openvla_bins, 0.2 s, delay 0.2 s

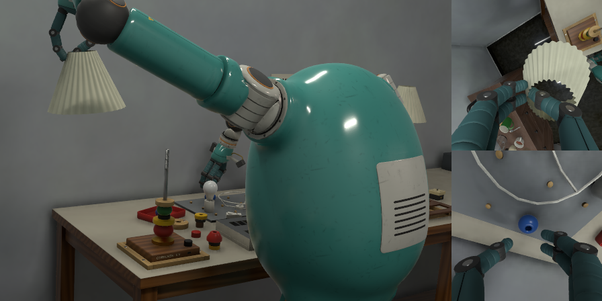R -51 110 2186, -37 87 32, -44 14 -89, 42, tips 0 -30 146, 12 29 147, -12 29 147. L -341 -207 1432, -28 95 16, 96 26 14, 0, tips 0 9 145, 12 -6 147, -12 -6 146. Base. Camera 601, 7 -98 -19

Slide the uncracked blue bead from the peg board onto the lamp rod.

131 139 126 128 128 128 85 128 128 128 128 128 128 128 128 128 128 128 128 128 128 128 0 128 128 128 128 128 128 128 128 128 128 128 128
